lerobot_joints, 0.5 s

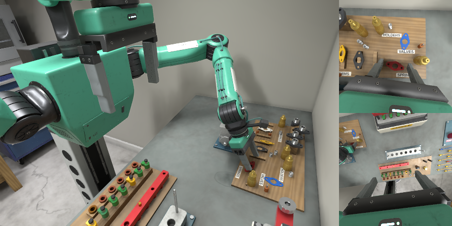R joints 144 40 -110 104 133 -97 59, 465 -187 474, 0 0 -100, 0 -100 0, 110. L joints 96 39 -118 106 59 -57 71, 639 183 52, 44 -1 -90, -16 -98 -6, 69. Torso joints 629. Base. Camera 674 -411 592, -47 73 -50, 87 49 -9
{"right_j1.pos": 144.3, "right_j2.pos": 40.3, "right_j3.pos": -110.2, "right_j4.pos": 104.2, "right_j5.pos": 132.6, "right_j6.pos": -97.4, "right_j7.pos": 59.4, "right_grip.pos": 100, "left_j1.pos": 96.2, "left_j2.pos": 38.8, "left_j3.pos": -118.0, "left_j4.pos": 106.3, "left_j5.pos": 59.4, "left_j6.pos": -57.3, "left_j7.pos": 70.5, "left_grip.pos": 62, "t1.pos": 629.1, "forward.pos": 0.0, "left.pos": 0.0, "turn_left.pos": 0.0}

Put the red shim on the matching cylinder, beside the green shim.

{"right_j1.pos": 144.2, "right_j2.pos": 40.3, "right_j3.pos": -110.2, "right_j4.pos": 104.2, "right_j5.pos": 132.6, "right_j6.pos": -97.4, "right_j7.pos": 59.3, "right_grip.pos": 100, "left_j1.pos": 95.8, "left_j2.pos": 39.0, "left_j3.pos": -118.1, "left_j4.pos": 106.3, "left_j5.pos": 58.9, "left_j6.pos": -57.1, "left_j7.pos": 70.7, "left_grip.pos": 62, "t1.pos": 629.0, "forward.pos": 0.2, "left.pos": -0.2, "turn_left.pos": 0.0}
